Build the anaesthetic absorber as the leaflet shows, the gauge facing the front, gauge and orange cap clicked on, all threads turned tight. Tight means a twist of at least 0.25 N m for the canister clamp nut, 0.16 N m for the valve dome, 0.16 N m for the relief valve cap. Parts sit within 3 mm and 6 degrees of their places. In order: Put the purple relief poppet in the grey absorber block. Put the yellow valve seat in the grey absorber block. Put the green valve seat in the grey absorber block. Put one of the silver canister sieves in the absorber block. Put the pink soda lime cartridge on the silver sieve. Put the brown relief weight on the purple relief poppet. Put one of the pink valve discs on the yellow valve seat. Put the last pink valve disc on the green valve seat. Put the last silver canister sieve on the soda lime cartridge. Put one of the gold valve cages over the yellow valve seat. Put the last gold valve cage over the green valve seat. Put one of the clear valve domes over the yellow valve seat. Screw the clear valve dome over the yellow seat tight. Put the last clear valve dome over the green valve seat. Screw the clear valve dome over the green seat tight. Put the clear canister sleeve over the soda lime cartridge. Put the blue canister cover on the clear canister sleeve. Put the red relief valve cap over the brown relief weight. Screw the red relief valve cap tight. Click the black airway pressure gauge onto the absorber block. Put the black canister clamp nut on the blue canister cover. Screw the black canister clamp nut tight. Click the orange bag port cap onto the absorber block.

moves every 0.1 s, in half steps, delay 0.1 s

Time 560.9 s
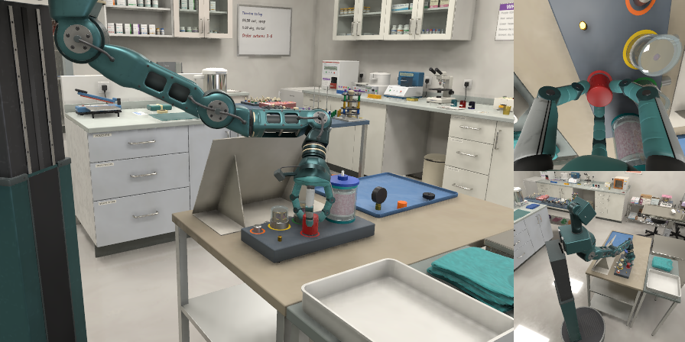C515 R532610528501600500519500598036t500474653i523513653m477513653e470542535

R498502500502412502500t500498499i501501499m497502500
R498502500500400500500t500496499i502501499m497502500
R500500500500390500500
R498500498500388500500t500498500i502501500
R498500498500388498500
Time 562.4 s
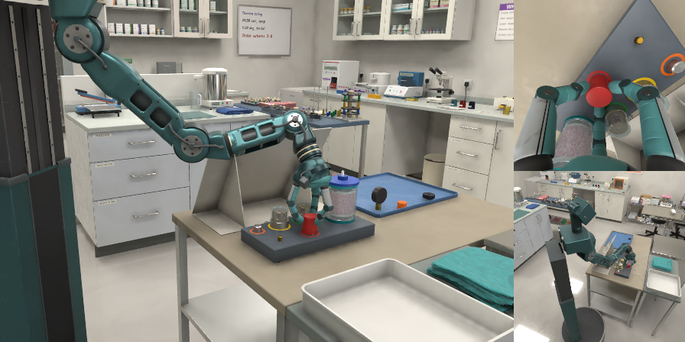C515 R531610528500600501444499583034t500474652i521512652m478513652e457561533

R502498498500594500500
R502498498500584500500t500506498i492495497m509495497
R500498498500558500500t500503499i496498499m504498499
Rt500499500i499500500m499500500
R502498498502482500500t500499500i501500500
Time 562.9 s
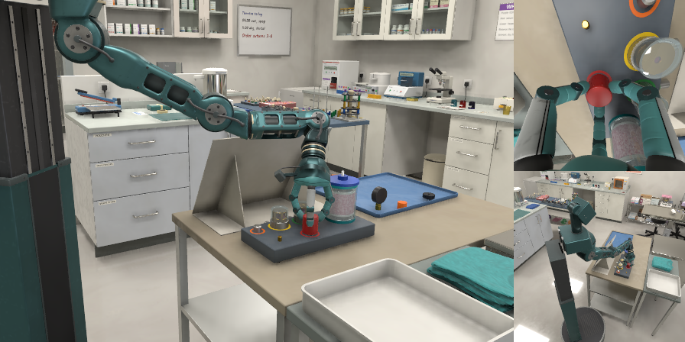C515 R531610528501600500520500598034t500474652i522513652m478513652e470543535

R500498498502446500500t500498500i501501500m498501500
R498500500500422500500t500498500i501501499m498501500
R498502500500406500500
R500502500500396500500
R500502500500390500500m499501500
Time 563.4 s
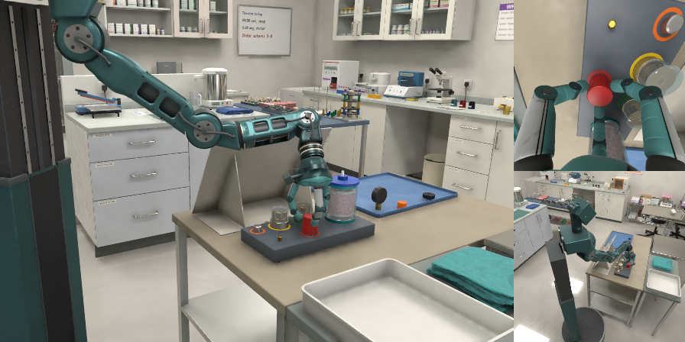C515 R532610528500600501471499596040t500471652i524514652m476514652e461556534

R498500500500386500500i501501500
R498500498500386500500
R500500498500392500500t500501501i500500501m501499500
R500500498500430498500t500503501i495497501m504498500
R500500498500478498500t500504501i492495501
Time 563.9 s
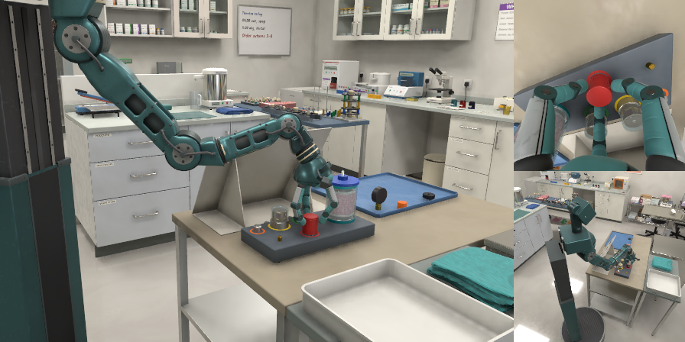C515 R531610528499600500403499525042t500471652i525515652m475515652e451567528

R498502500500536500500t500505500i496498500m504498500
R500500500500584502500t500506500i500500499m499500500
R500502502500608500500t500504498i496498498m505497498
R500502502500614500500t500507497i491495496m509495496
R500500502500614500500t500509496i486492495m513493495
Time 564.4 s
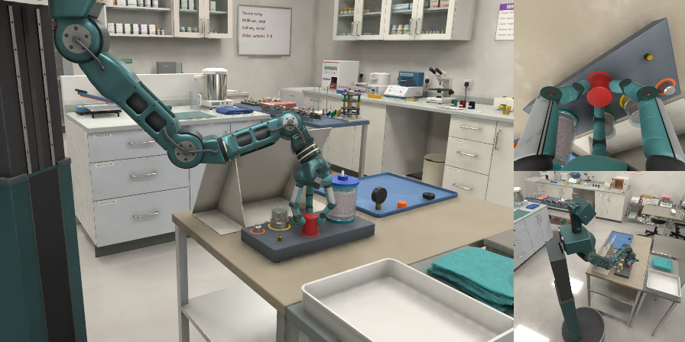C515 R532610527500600501420500560036t500475653i523513653m476514653e453565531

R500500502498612502500
R500498500498602502500m511494496
R502498500498590502500i488493495
R502500500500576500500t500506497i491495496m508496497
R500498500500544500500t500502499i497499499m502499499
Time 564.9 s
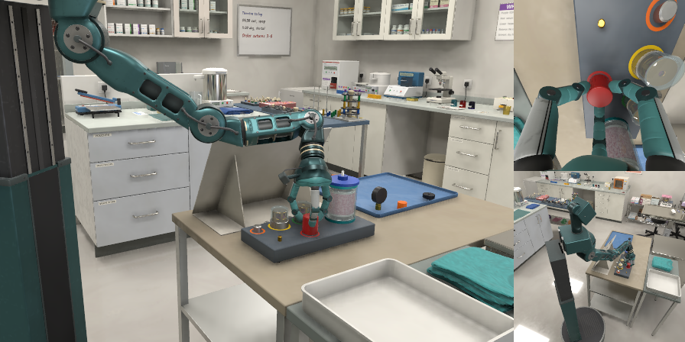C515 R531610527500600500502500600034t500475653i522513653m478513652e467548535

R500498500500508500500t500499500i501500500m499500500
R502500500500466502500t500499500m499501500
R500500500500436500500t500498500i501501500m498501500
R498500500500416500500t500498500i501501500m497501500
R498500500500402500500t500496500i503502500m497502500
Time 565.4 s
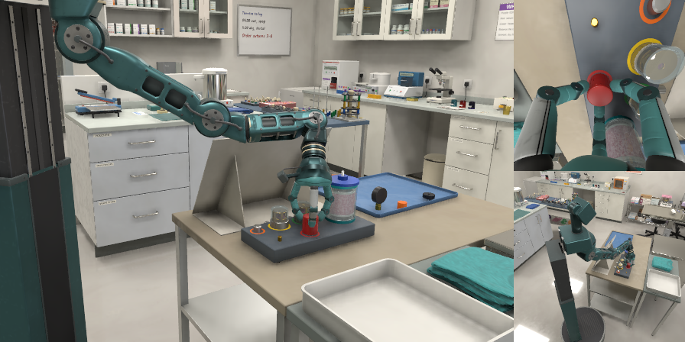C515 R532610528500600500498500600038t500473653i524514653m476514652e466549535

R500500500500392500500
R500502498500388500500
R500500498500388500500i501500499
R498500498500388500500
R500500498500404498500t500506499i495497499m504498500
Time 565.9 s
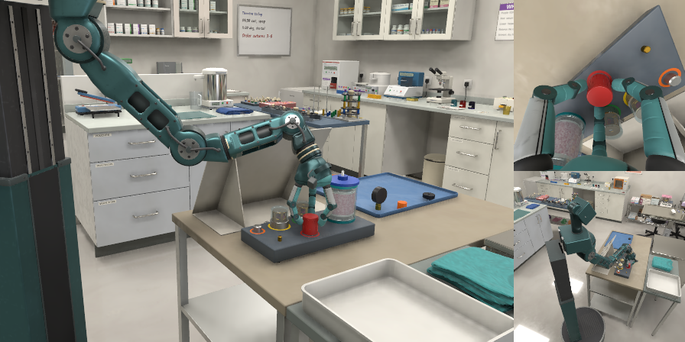C515 R532610528499600500416499555045t500469653i527516653m473515652e453565530

R500500498500446498500t500506500i493496500m508495500
R500500500500500500500i491495500m509495500
R498500500500558502500t500505500i496498500m501499500
R500502500500598502500t500503499i497499498m503498498
R500502500500612500500t500506497i494496496m508495496
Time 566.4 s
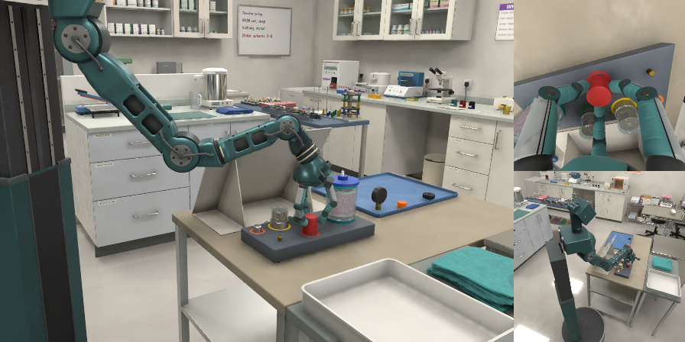C515 R531610527500600500405500531035t500474653i522513653m477513654e451567528

R500502502500614500500t500509496i489494494m513493494
R500500500500614500500i489494495m512493495
R500498500498608500500
R500498500498596502500
R502500500500586502500
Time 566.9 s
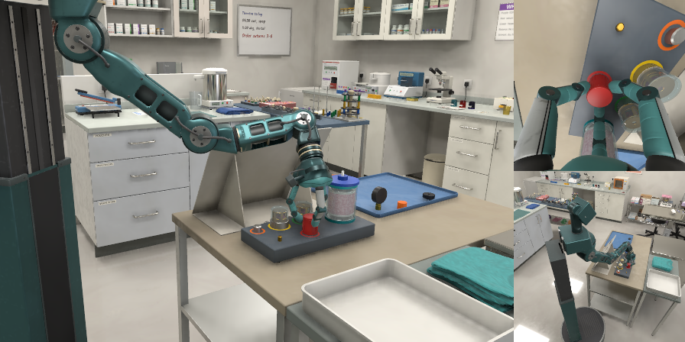C515 R531610527501600501477499597034t500475652i522512652m477513652e462555534

R502498500500564500500t500506497i492495496m509494496
R500498500500532500500t500506498i493496497m508495497
R500498500500508500500i491495497
Rt500505498i493496497m507496497
hold
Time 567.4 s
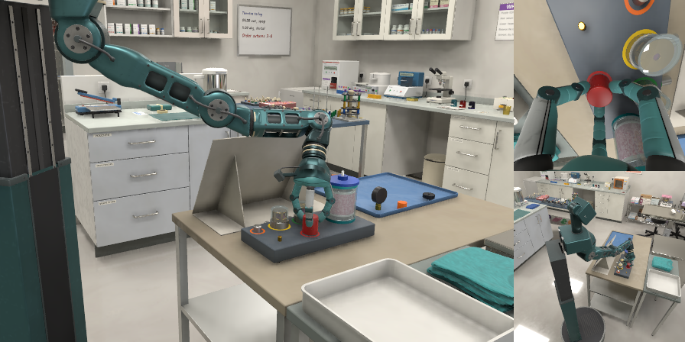C515 R531610528500600500522500597034t500475652i522513652m478513652e471541535

Rt500503499i496498499m504498499
Rt500501500i501500500m501500500
R502500500500482500500t500499500m499500500
R502500500500452500500t500498500i501501500m499501500
R500500500500428500500t500498500i501501500m498501500
R498500500500410500500t500497500i502501500m497502500
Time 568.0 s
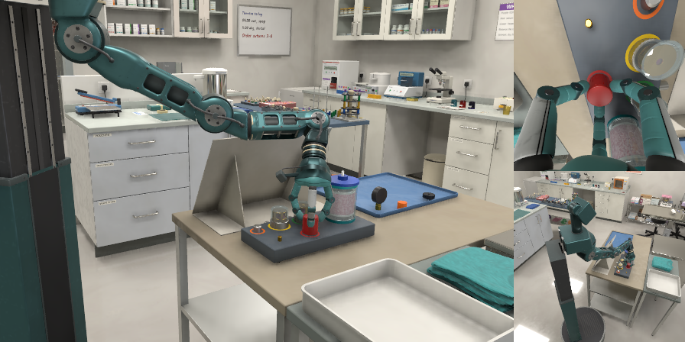C515 R532610528500600500506500600038t500473652i524514653m477513652e468546535

R498500500500396500500
R498502498500390500500
R498500498500388500500t500499500
R500500498500388498500
R500500498500390498500t500501500i499499500m501499500
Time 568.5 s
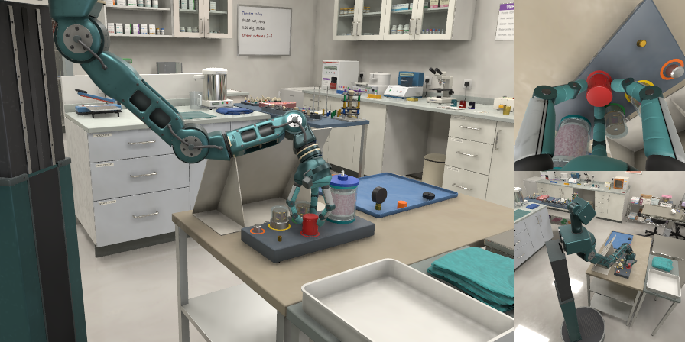C515 R531610528499600500424499564043t500470653i526515653m474515653e454564531

R500500498500420500500t500505500i495497500m504497500
hold
R500502500500526500500t500505500i495497500m504497500
R498502500500578500500t500505500i499500500m501500500
R500500500500604500500t500503499i496498498m505497498
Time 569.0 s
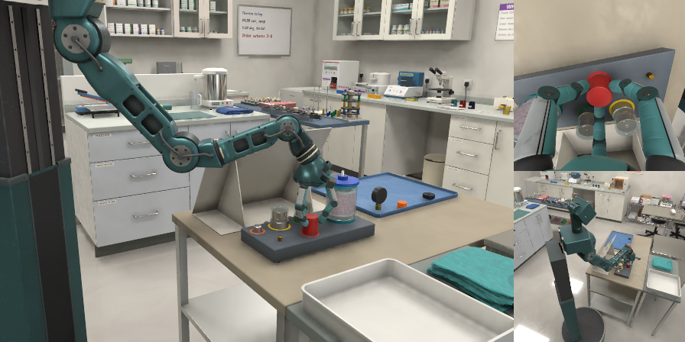C515 R532610527500600500403500522036t500474653i522513653m476514653e450567528

R500500500500612500500t500506497i492495496m509495496
R500502502500614500500t500509495i488493494m513493494
R502500502500614500500t500509496m512493495
R502498500498604500500i489494496
R502498500498590500500
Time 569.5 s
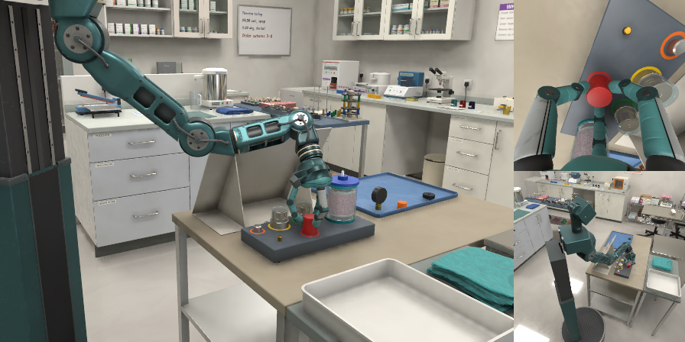C515 R531610528500600501466499594034t500475652i521512652m477513652e460557534

R502498500500580500500t500507498i491495497m509495497
R502498500500552500500t500503499i496498499m503498499
R502498498500516500500t500499500i500500499m499500500
R502498500502474500500i501500500m499501500
R502500500502442500500t500498500i501501500m498501500
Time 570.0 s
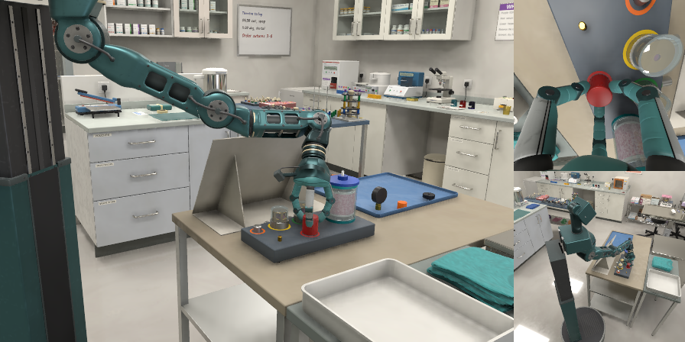C515 R531610528500600499521501598035t500474652i522513653m477513652e471542535

R500500500500422500500t500498500i501501500m498501500
R500500500500408500500t500497500m498501500
R500500500500396500500i501501499
R498502498500388500500t500499500
R498502498500386500500
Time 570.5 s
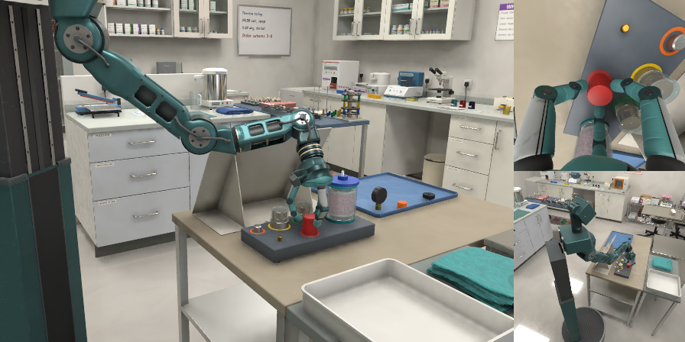C515 R532610528500600500451500587041t500471652i525514653m475515652e458559533

R498500498500386500500
R500500498500396500500t500502500i499499500m502499500
R500500498500434498500t500505500i494496501m504498500
R500500498500482498500i492496500
R500500500502542500500t500505500i496498500m504498500
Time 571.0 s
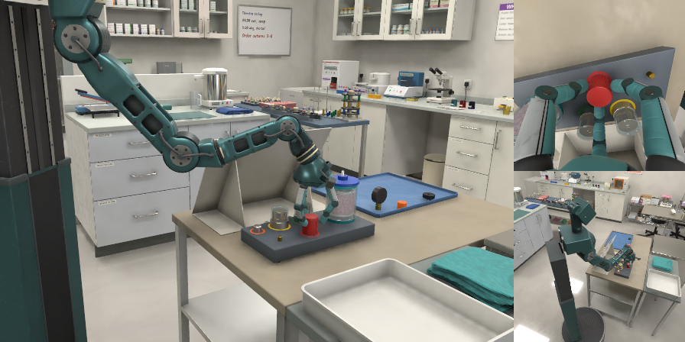C515 R532610527500600500401500515039t500472652i524514652m475514652e450568527

R500500500502588502500t500501500m502499499
R500502502500610502500t500504498i495497497m507496497
R500502502498614500500t500507497i490494495m511493495
R500500502498614500500t500509496i489494495m512493495
R502500502498612500500
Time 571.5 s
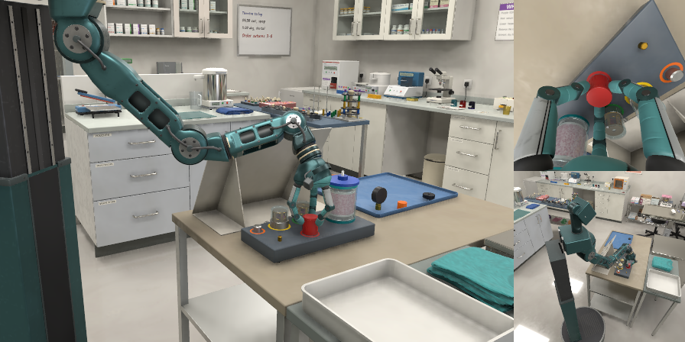C515 R531610527500600501436499576034t500475652i521512652m477513652e455562532

R502498500498600502500
R502498500500588502500
R502498500500574500500t500505498i493496497m507496497
R502498500498544500500t500501500i498499500m502499500
R502498500500506500500t500499500i501500500m499500500
